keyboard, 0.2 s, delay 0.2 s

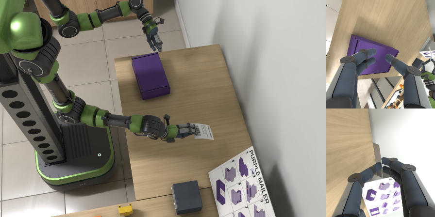R 168 1497 695, 93 31 19, 30 -95 6, 0, tips 0 -4 145, 12 9 146, -12 9 146. L 6 1499 1159, 31 85 -43, 49 -53 -69, 20, tips 0 19 145, 12 -18 147, -12 -18 146. Base. Camera 2434, 2 88 48, 100 -2 0

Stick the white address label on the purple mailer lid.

R> a9 r1 w50
